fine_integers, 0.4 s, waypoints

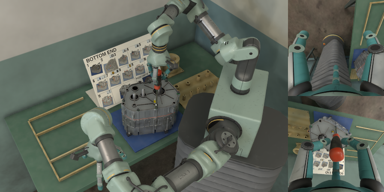R 360 -77 370, 0 0 -100, 83 55 1, 33, tips 0 -25 146, 21 12 147, -21 12 147. L 409 369 312, 0 0 -100, 98 -19 0, 142, tips 0 82 146, 71 -41 147, -71 -41 147. Base. Camera 53 927 1295, 24 -67 -70, -94 -35 0
35960,-7698,37044,14883,27645,86,3287,0,-2494,14628,2103,1203,14652,-2093,1205,14678,40876,36919,31196,24209,19931,-6,14210,0,8174,14642,7063,-4085,14684,-7139,-4130,14683,0,0,0

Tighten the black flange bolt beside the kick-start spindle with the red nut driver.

35943,-7712,37043,13054,28562,68,1498,0,-1956,14455,1383,767,14386,-1265,756,14415,40875,36930,31196,24211,19932,1,14210,0,8175,14679,7051,-4082,14683,-7110,-4084,14674,0,-13,3
